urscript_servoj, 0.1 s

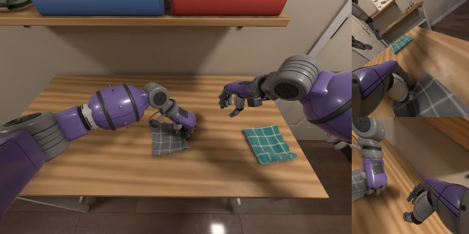R joints 74 59 -54 120 55 -67 31, 490 -180 942, 0 0 -100, 91 42 0, 29, tips 15 25 124, 21 69 125, 4 69 125, -12 69 122. L joints 82 24 -77 86 81 -58 -38, 466 -32 816, 0 5 -100, 1 100 5, 8, tips 15 -32 125, 21 -55 126, 4 -56 127, -13 -53 122. Torso joints 440. Base. Head 0 52. Camera 158 0 1317, 62 0 -78, 0 -100 0
servoj([1.2874, 1.0379, -0.9369, 2.1027, 0.9517, -1.1634, 0.5388]) # right
rq_move(177) # right
set_thumb([0.015, 0.025, 0.124]) # right
set_index([0.021, 0.069, 0.125]) # right
set_middle([0.004, 0.069, 0.125]) # right
set_ring([-0.012, 0.069, 0.122]) # right
servoj([1.4342, 0.4268, -1.3482, 1.5034, 1.4101, -1.0089, -0.6581]) # left
rq_move(233) # left
set_thumb([0.015, -0.032, 0.125]) # left
set_index([0.021, -0.055, 0.126]) # left
set_middle([0.004, -0.056, 0.127]) # left
set_ring([-0.013, -0.053, 0.122]) # left
set_torso([0.440])
set_base([0.000, 0.000, 0.0000])
set_head([0.0011, 0.8992])

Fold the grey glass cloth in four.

rq_move(178) # right
set_ring([-0.012, 0.070, 0.122]) # right
servoj([1.4316, 0.4349, -1.3463, 1.5055, 1.4136, -1.0093, -0.6639]) # left
rq_move(255) # left
set_thumb([0.015, -0.036, 0.124]) # left
set_index([0.021, -0.047, 0.125]) # left
set_middle([0.004, -0.048, 0.125]) # left
set_ring([-0.013, -0.048, 0.122]) # left
set_base([0.000, 0.000, 0.0001])
